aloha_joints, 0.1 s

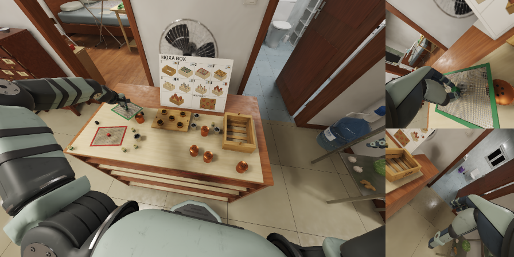R joints 157 1 -82 118 -66 -20 -30, 345 -459 288, 1 -1 -100, 100 -4 1, 81, tips 13 -10 103, 18 89 104, 3 90 105, -11 90 102. L joints 132 48 10 83 24 -1 -35, 569 486 92, 0 2 -100, -94 -35 -1, 5, tips 13 -27 104, 13 -52 106, 6 -37 60, -9 -34 53. Torso joints 712. Base. Head 11 54. Camera 125 15 615, 57 11 -81, 19 -98 0
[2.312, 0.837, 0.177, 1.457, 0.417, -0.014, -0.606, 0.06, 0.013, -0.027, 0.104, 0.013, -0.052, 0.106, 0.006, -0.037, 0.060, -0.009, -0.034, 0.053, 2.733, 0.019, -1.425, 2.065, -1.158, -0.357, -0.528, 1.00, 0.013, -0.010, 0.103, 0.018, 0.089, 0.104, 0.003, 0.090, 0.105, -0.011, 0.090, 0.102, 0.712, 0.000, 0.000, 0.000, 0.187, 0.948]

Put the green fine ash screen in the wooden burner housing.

[2.353, 0.798, 0.199, 1.604, 0.413, 0.044, -0.597, 0.00, 0.013, -0.030, 0.103, 0.013, -0.048, 0.105, 0.006, -0.037, 0.060, -0.009, -0.034, 0.053, 2.733, 0.020, -1.425, 2.066, -1.158, -0.356, -0.529, 1.00, 0.013, -0.010, 0.103, 0.018, 0.089, 0.104, 0.003, 0.090, 0.105, -0.011, 0.090, 0.102, 0.712, 0.000, 0.000, 0.000, 0.187, 0.948]
